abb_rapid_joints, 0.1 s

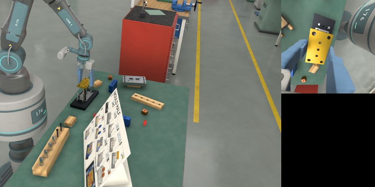R joints -24 13 133 5 41 -68, 342 154 125, -13 0 -99, -99 4 13, 57. Torso joints 195. Base. Camera 906 -1093 924, -14 83 -53, 97 23 11
MoveAbsJ [-24.0,12.7,132.5,4.9,41.4,-67.7], vmax, fine, tool0;
g_MoveTo 57.5;
Set_torso [194.6];
Set_base [0.0,0.0,0.0];

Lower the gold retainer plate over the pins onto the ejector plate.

MoveAbsJ [-24.2,13.0,132.8,4.5,40.8,-66.9], vmax, fine, tool0;
g_MoveTo 47.6;
Set_base [0.1,0.0,0.0];
